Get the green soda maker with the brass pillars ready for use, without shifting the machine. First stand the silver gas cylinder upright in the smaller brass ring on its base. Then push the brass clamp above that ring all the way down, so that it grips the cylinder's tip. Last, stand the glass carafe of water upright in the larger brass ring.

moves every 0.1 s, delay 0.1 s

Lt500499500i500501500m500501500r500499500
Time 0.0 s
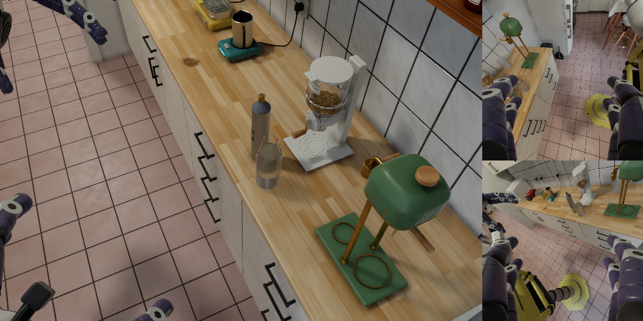C551 R447631301509562578579544456202t529383735i529616735m471616735r471384735e435668160 L395640433551567447421512439202t529617735i529383734m471383734r471617734e301678526

L503502502t500488500i500512500m500512500r500488500
L507506505500499500500i500512500m500512500r500488500
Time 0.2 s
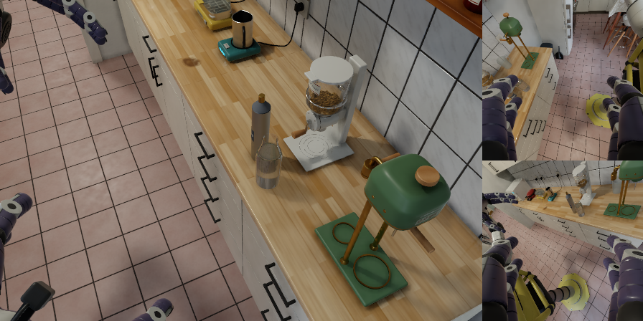C551 R447631301509562578579544456202t529383735i529616735m471616735r471384735e435668160 L395640433551567447421512439202t529616735i529384735m471384735r471616735e301678526

L515513509500497501500t500490500i500511500m500511500r500489500
L522519514500496501500t500494500i500511500m500511500r500489500
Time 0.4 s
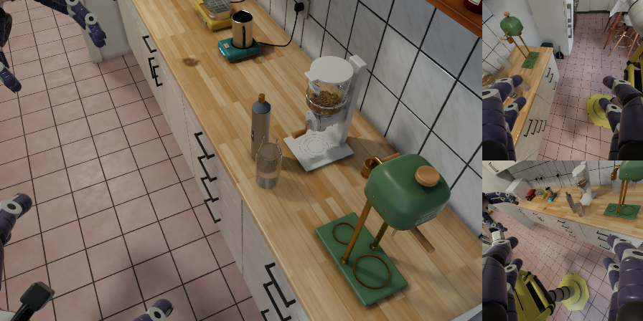C551 R447631301509562578579544456202t529383735i529616735m471616735r471384735e435668160 L397641434552568447422512439185t529605735i529395735m471395735r471605735e301679526

L529525518499495502500t500495500i500511500m500511500r500489500
L535530522499494502500t500494500i500511500m500511500r500489500
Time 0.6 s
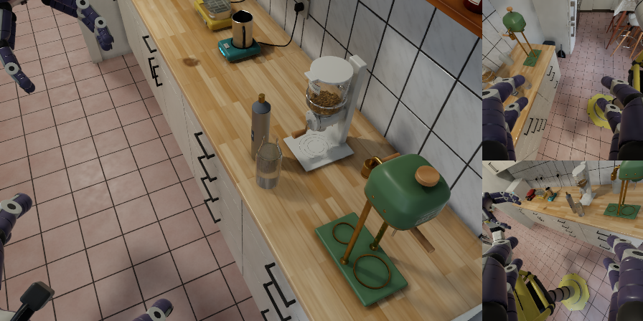C551 R447631301509562578579544456202t529383735i529616735m471616735r471384735e435668160 L402646437552568449424511436174t529601735i529402735m471402735r471599735e301680526

L538533524500493502500t500493500i500511500m500511500r500489500e498512503
L539533525500493501500t500492500i500511500m500511500r500489500e497512503
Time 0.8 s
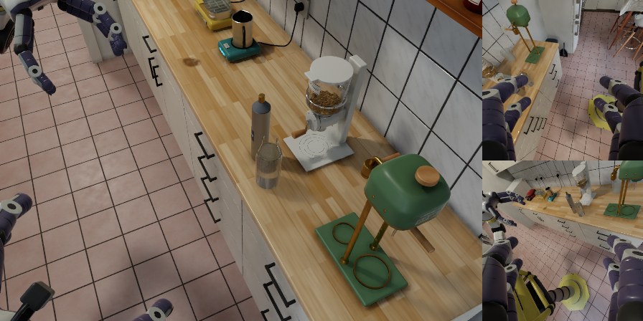C551 R447631301509562578579544456202t529383735i529616735m471616735r471384735e435668160 L409652442553569450426509433164t529598735i529408735m471408735r471592735e301683527

L539533525500492500500t500492500i500511500m500511500r500489500e497513503
L538534525500492500500t500492500i500511500m500511500r500489500e498514503
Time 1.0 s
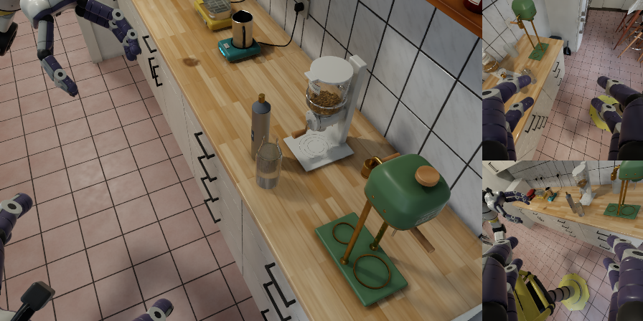C551 R447631301509562578579544456202t529383735i529616735m471616735r471384735e435668160 L417659447554569452429508430151t529592735i529415735m471415735r471585735e301686527

L538534525499492500500t500491500i500511500m500511500r500488500e499512502
L538533525499492500500t500491500i500512500m500512500r500488500
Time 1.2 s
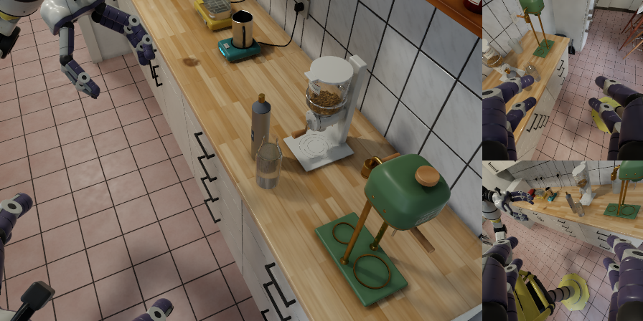C551 R447631301509562578579543456202t529383735i529616735m471616735r471384735e435668160 L425666452556570455432507427139t529587735i529422735m471422735r471578735e302688528

L538534526499492499500t500491500i500512500m500512500r500488500
L538533525499492498500t500490500i500512500m500512500r500488500
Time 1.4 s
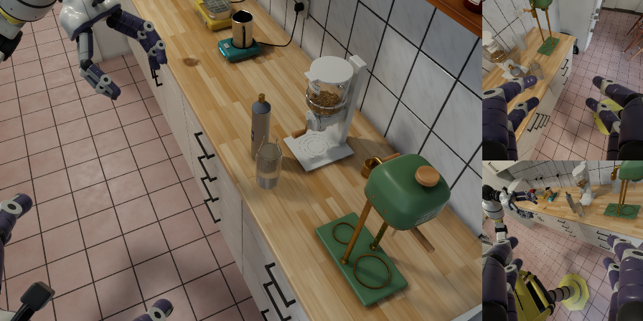C551 R447631301509562578579544456202t529383735i529616735m471616735r471384735e435668160 L433673458557569457436505424126t529581735i529430735m471430735r471570735e302691528

L537534525498492498500t500490500i500505500m500505500r500495500
L537534525498492497500t500490500i500505500m500505500r500495500
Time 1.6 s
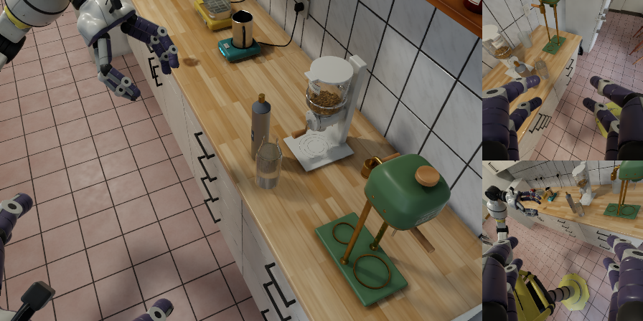C551 R447631301509562578579543456202t529383735i529616735m471616735r471384735e435668160 L441680463560569458439505421112t529574735i529437735m471437735r471563735e303694528

L537534526498492496500t500489500e496513502
L536534526497492496500t500500499
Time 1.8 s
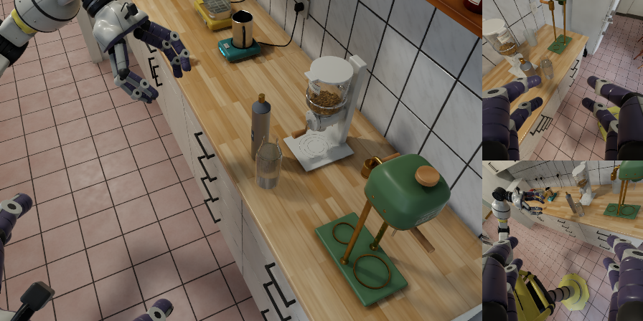C551 R447631301509562578579543456202t529383735i529616735m471616735r471384735e435668160 L449687469562567460443504418104t529568735i529438735m471438735r471562735e303697529

L535534526497492495500t500495499i500512498m500512498r500488498
L535534526497492494500t500495500i500501500m500501500r500499500
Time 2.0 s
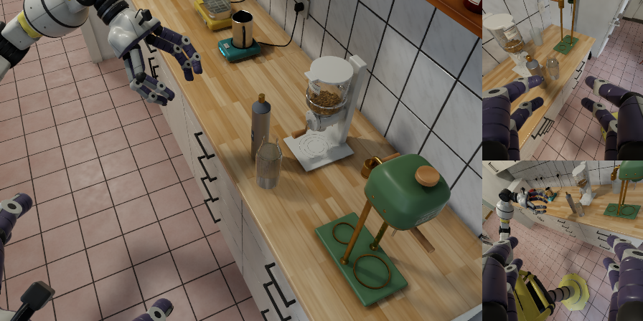C551 R447631301509562578579543456202t529383735i529616735m471616735r471384735e435668160 L456694474565565461447503415101t529566734i529440735m471440735r471560735e303700529

L536536526496492494500t500492500i500507499m500507499r500493499
L537536526496492493500t500498501i500495501m500495501r500506501
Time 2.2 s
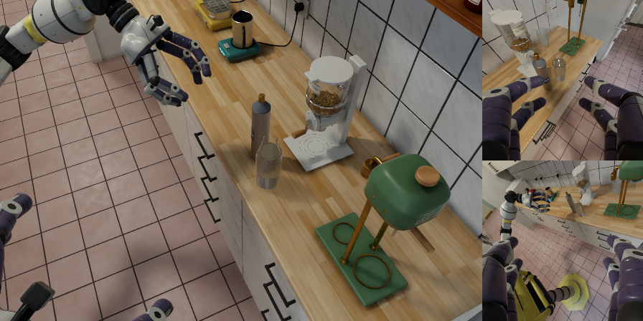C551 R447631301509562578579543456202t529383735i529616735m471616735r471384735e435668160 L464701479569562463451502413091t529561734i529444734m471444734r471555734e303703529

L537537523496492493500
L537535517496493492500t500501500e500517500
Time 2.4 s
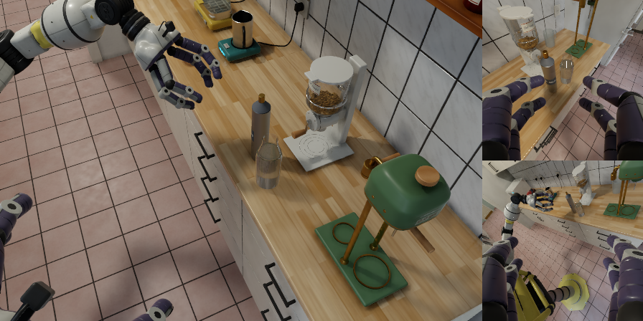C551 R447631301509562578579543456202t529383735i529616735m471616735r471384735e435668160 L472708485573558464455501411090t529559735i529444734m471444734r471556734e304707529

L537536511495494491500r500502500e500516500
L537535505496495490500i500499500m500499500e503518499
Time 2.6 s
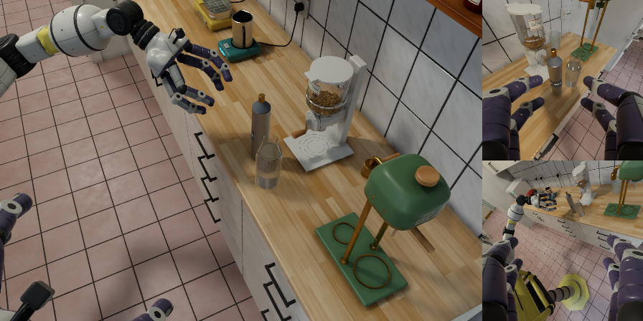C551 R447631301509562578579543456202t529383735i529616735m471616735r471384735e435668160 L479715488577554465459500409093t529560735i529441735m471441735r471559735e305711529

L535534499496496490500
L532529494496498490500
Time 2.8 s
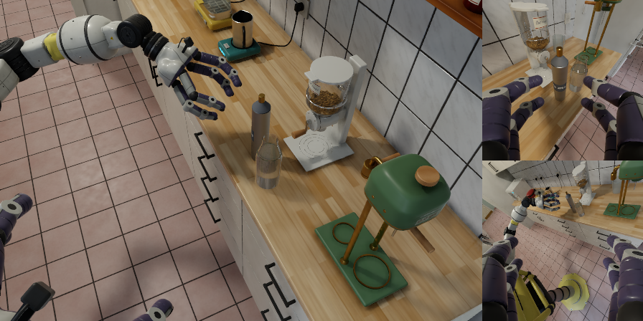C551 R447631301509562578579544456202t529383735i529616735m471616735r471384735e435669160 L487722488581548466461500408094t529560735i529441735m471441735r471560735e306714529

L524523493497498491500
L517516493498498493500
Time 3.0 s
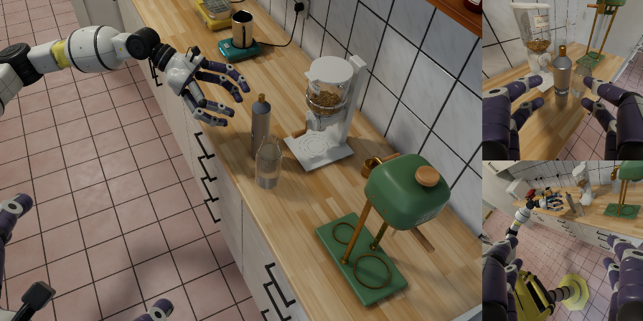C551 R447631301509562578579544456202t529383735i529616735m471616735r471384735e435668160 L494728487583542465461499408094t529560735i529441735m471441735r471560735e309719528

L510508496499499495500
L504502498
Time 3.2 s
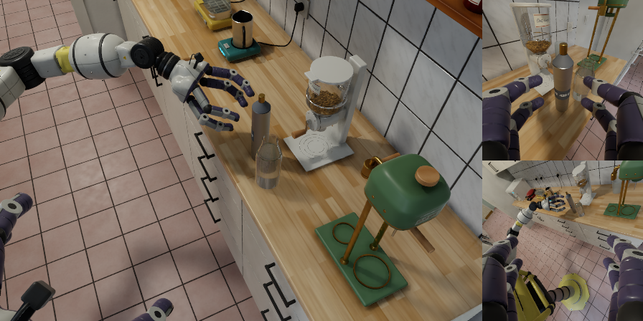C551 R447631301509563578579544456202t529383735i529616735m471616735r471384735e435668160 L497731486585539465462500407094t529560735i529441735m471441735r471560735e310722528

hold
hold
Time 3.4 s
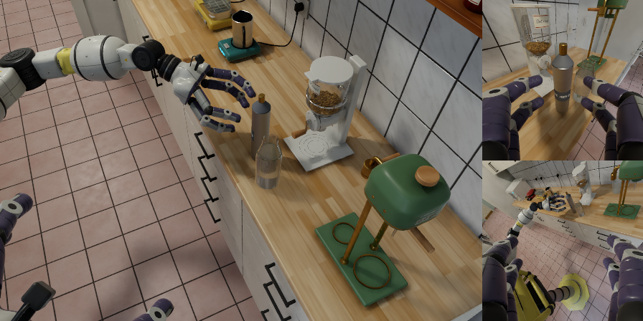C551 R447631301509562578579544456202t529383735i529616735m471616735r471384735e435668160 L498731486586537465462500408094t529560735i529441735m471441735r471560735e310723527

L501500499t500499500i500501500m500501500r500499500
L505502498t500488500i500512500m500512500r500488500
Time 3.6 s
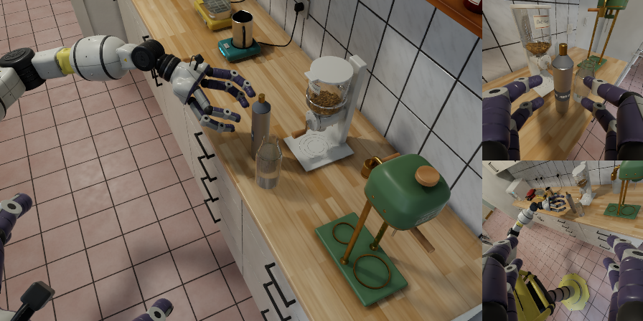C551 R447631301509562578579544456202t529383735i529616735m471616735r471384735e435668160 L497731486586537465462500407094t529560735i529441735m471441735r471560735e310723527

L511504495
L518506493t500499500i500502500m500502500r500498500
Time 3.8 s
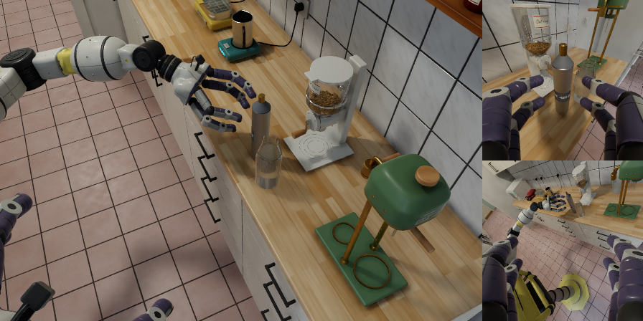C551 R447631301509562578579544456202t529383735i529616735m471616735r471384735e435668160 L499731485586537465462500407081t529553735i529447735m471447735r471554735e311723527

L524507490t500494499i500510498m500510498r500490498
L526508489t500497500i500503500m500503500r500497500
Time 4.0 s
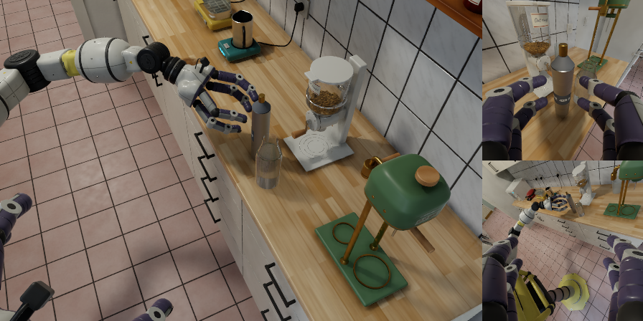C551 R447631301509563578579543456202t529383735i529616735m471616735r471384735e435668160 L503733484586537465462500408077t529552735i529449735m471449735r471551735e314724526

L525507489500499500500t500492498i500511498m500511498r500490498
L521506491t500500501i500500501m500500501r500500501
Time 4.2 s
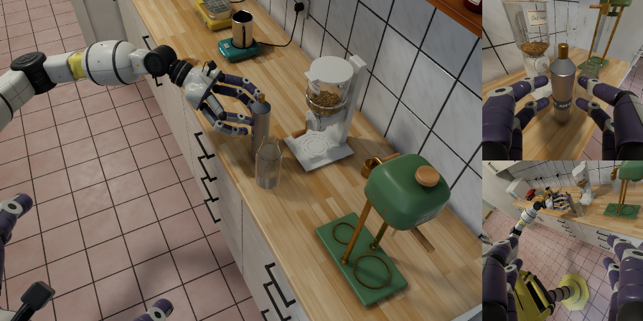C551 R447631301509563578579543456202t529383735i529616735m471616735r471384735e435668160 L508734481586537464461500408067t529547734i529455734m471455734r471546734e320725525

L515504494t500501501i500498501m500498501r500502501
L508503497
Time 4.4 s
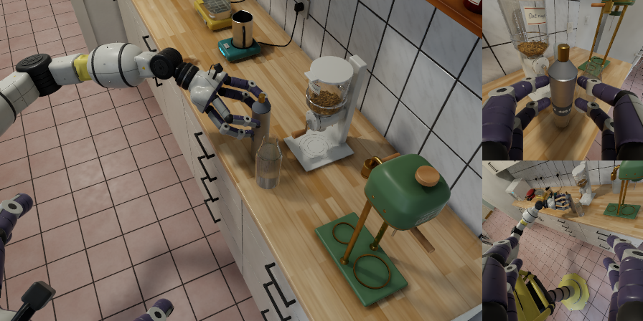C551 R447631301509563578579543456202t529383735i529616735m471616735r471384735e435668160 L512735480586538464462500408064t529546734i529457734m471457734r471544734e325726523

L502501500
Li500499500m500499500
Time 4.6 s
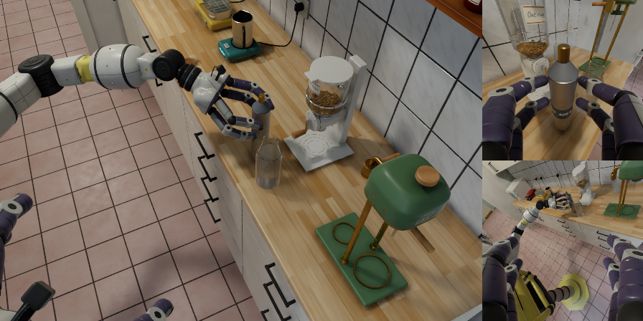C551 R447631301509563578579544456202t529383735i529616735m471616735r471384735e435668160 L514736479586538465462500407068t529547735i529454735m471454735r471547735e327726522

hold
Lt500494500i500506500m500506500r500495500
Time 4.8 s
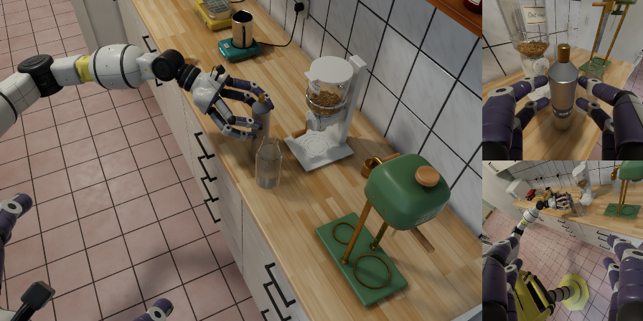C551 R447631301509562578579544456202t529383735i529616735m471616735r471384735e435668160 L514736479586537465462500407068t529547735i529454735m471454735r471547735e326726522

Li500506500m500506500
Lt500494500i500506500m500506500r500494500
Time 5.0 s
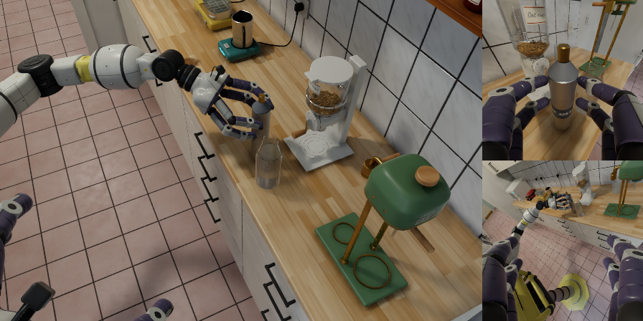C551 R447631301509562578579544456202t529383735i529616735m471616735r471384735e435668160 L514736479586537465462500407062t529544735i529456735m471456735r471545735e326726522

Lt500494500i500506500m500506500r500495500
Lt500494500i500506500m500506500r500495500
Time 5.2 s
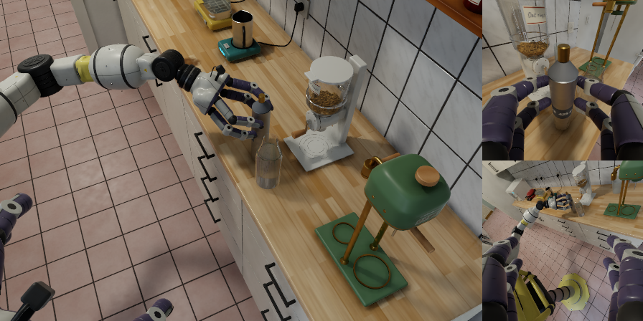C551 R447631301509562578579544456202t529383735i529616735m471616735r471384735e435669160 L514736479586537465462500407055t529540735i529460735m471459735r471541735e326726522

Lt500499500i500501500m500501500r500499500
Lt500491497i500512496m500513496r500487496
Lt500483494i500525492m500525492r500475492
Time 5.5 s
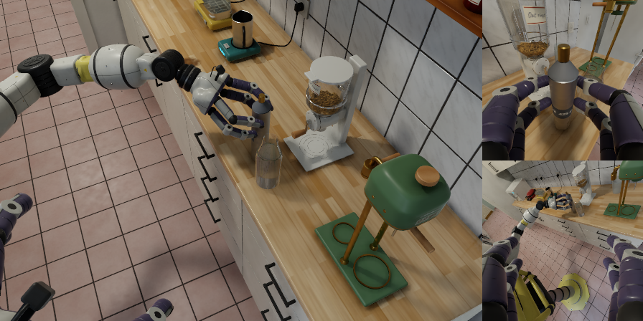C551 R447631301509562578579544456202t529383735i529616735m471616735r471384735e435669160 L514736479586537465462500407053t529539735i529461735m471460735r471540735e326726522

L500499500t500476491i500534487m500534487r500467488
L499493501t500477492i500533488m500533488r500468489
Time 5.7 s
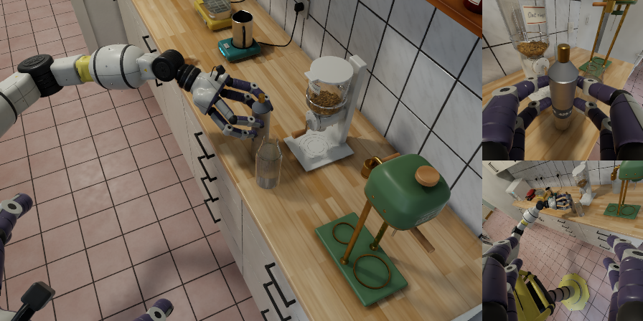C551 R447631301509562578579544456202t529383735i529616735m471616735r471384735e435668160 L514736479586537465462500407050t529538735i529462734m471462735r471539734e326726522

L498485501
L496472498t500479493
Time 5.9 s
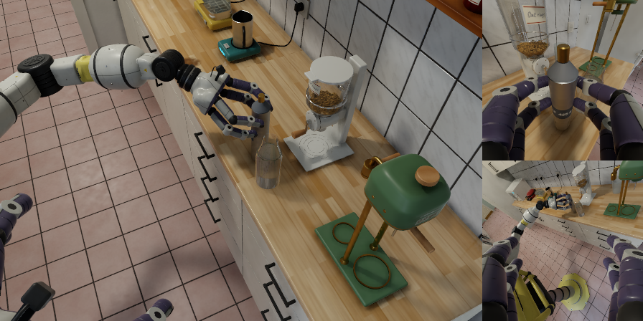C551 R447631301509562578579544456202t529383735i529616735m471616735r471384735e435669160 L514736479586538465463500407049t529536734i529462734m471462734r471538734e326726522

L492460493e497481503
L484454483e494479504
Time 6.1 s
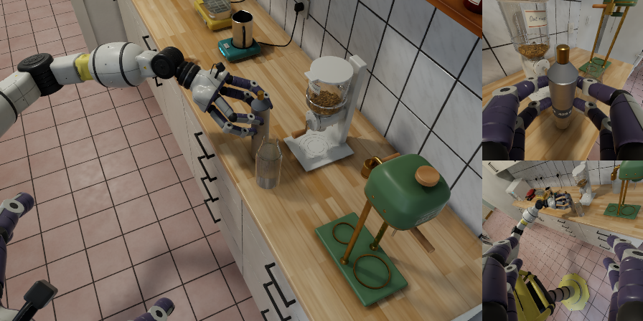C551 R448631302508563578579544456202t529383735i529616735m471616735r471384735e435669160 L513732479586538465463500407048t529536734i529462734m471462734r471538734e326725523

L479455474e490480505
L476456466499500500500e492482504
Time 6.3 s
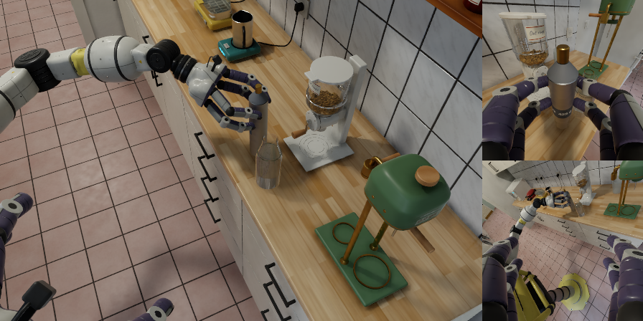C551 R448631301509562578579544456202t529383735i529616735m471616735r471384735e435668160 L511723477586538465463500407048t529536734i529462734m471462734r471538734e325720523

L476458465499500500500e494482503
L477457465e493481503
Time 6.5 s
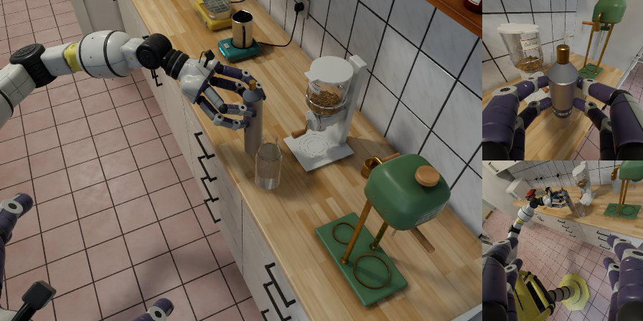C551 R447631301508562578579544456202t529383735i529616735m471616735r471384735e435669160 L506715470586538466463500407048t529536734i529462734m471462734r471538734e323716524

L476458464499500500500
L476459464
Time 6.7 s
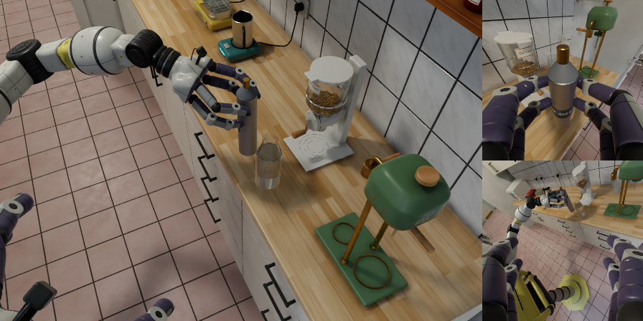C551 R448631301508562578579544456202t529383735i529616735m471616735r471384735e435668160 L501707463586538467464499407048t529536734i529463734m471463734r471538734e322712525

L477458462
L481460461499501499500
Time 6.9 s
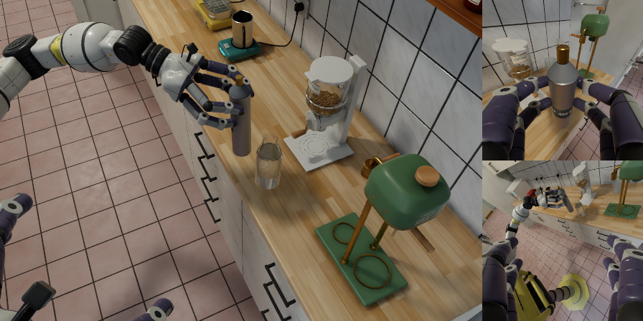C551 R447631301508562578579544456202t529383735i529616735m471616735r471384735e435668160 L497699456587538467465499406048t530536734i529463734m471463734r471538734e321708525

L488466460498501500500
L501478460498501500500
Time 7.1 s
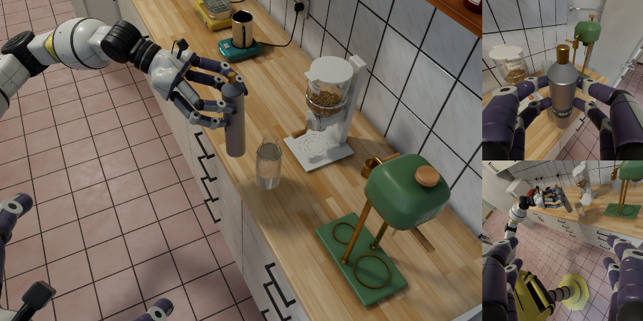C551 R447631301508562578579544456202t529383735i529616735m471616735r471384735e435668160 L492691448587537468466499406048t529536734i529463734m471463734r471538734e322705525

L514489463498500500500e528493489
L529505468e532499487
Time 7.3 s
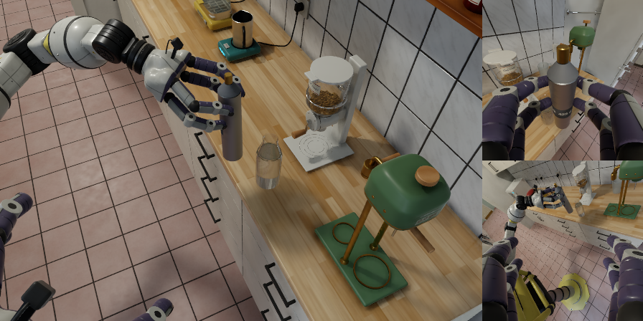C551 R447631301509563578579544456202t529383735i529616735m471616735r471384735e435668160 L492686440587537467466497406048t530536734i529463734m471463734r471538734e327702523

L539515473498500499500e536504484
L544525478498500499500e536511483
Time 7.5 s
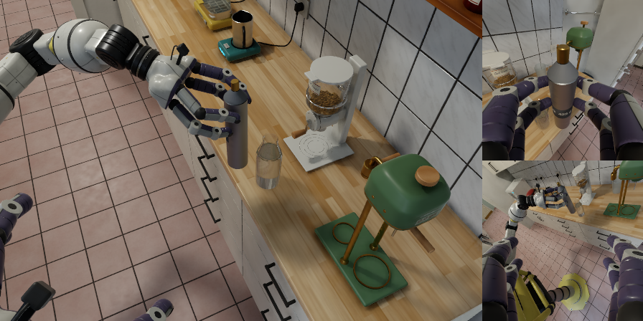C551 R447631301509563578579544456202t529383735i529616735m471616735r471384735e435668160 L497686433587538467466496406048t530536734i529463734m471463734r471538734e334701520

L545527481498499499500e535513482
L545527482498498499500e534514481
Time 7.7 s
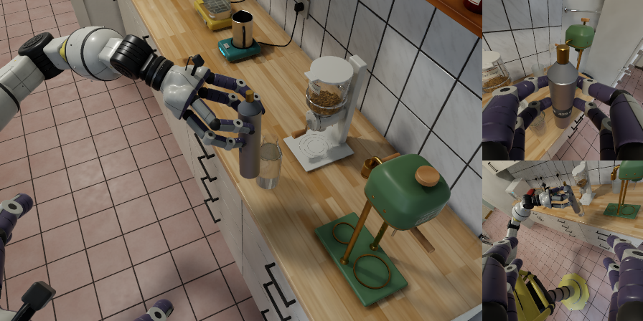C551 R448631301509563577579543456202t529383735i529616735m471616735r471384735e435668160 L507692428586538467466495406048t530536734i529463734m471463734r471538734e342703516

L545527482e533514480
L544526483499498499500e533514478
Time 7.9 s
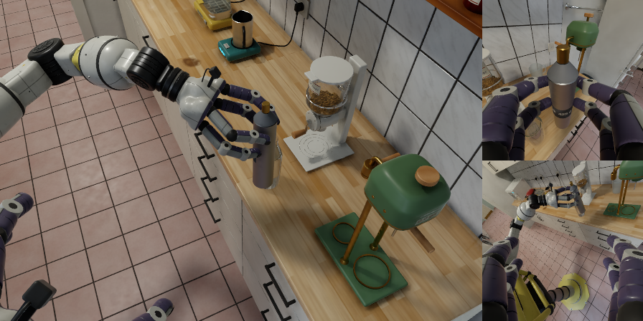C551 R447631301509563577579543456202t529383735i529616735m471616735r471384735e435668160 L516698424587538467467494406048t530536734i529463734m471463734r471538734e350705512

L546527483499498499500e533514476
L545528483498498499500e533515474
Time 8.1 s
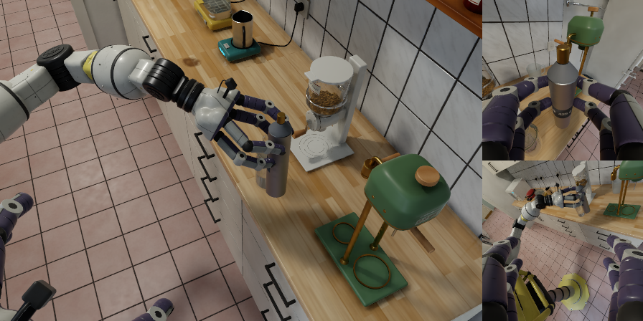C551 R447630301509563578579543456202t529383735i529616735m471616735r471384735e435668160 L526703421587537467467493406048t530536734i529463734m471463734r471538734e357707507

L545527483e533515472
L544525483498498498500e532513471
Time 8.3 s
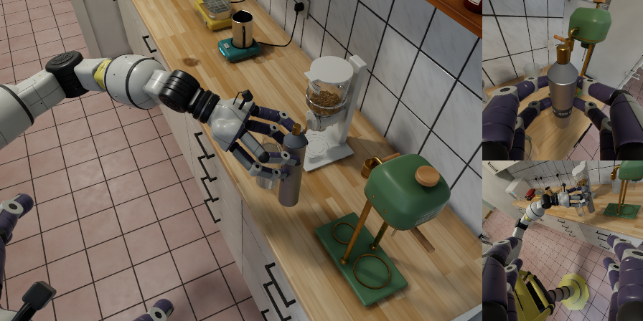C551 R448631301509563577579543456202t529383735i529616735m471616735r471384735e435668160 L536710417587537467468492406048t530536734i529463734m471463734r471538734e364710502

L544526483499497499500
L543523485499497499500
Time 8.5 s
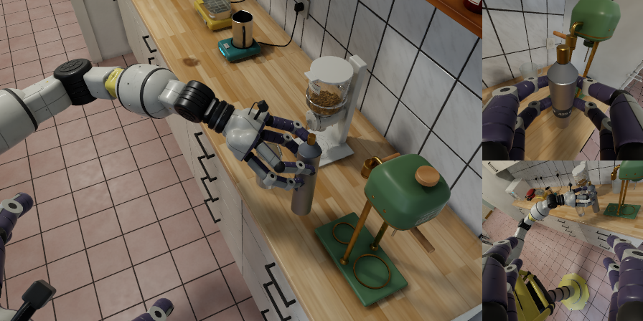C551 R447631301509563577579543456202t529383735i529616735m471616735r471384735e435668160 L545715414587537467468490406048t530536734i529463734m471463734r471538734e371713496

L542519487498498499500
L539514490497498499500
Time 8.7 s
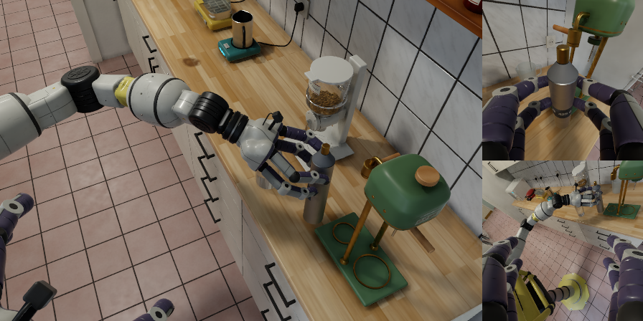C551 R448631301509563577579543456202t529383735i529616735m471616735r471384735e435668160 L554721410587537468469490405048t530536734i529463734m471463734r471538734e378714489

L535510492
L527506495498498499500
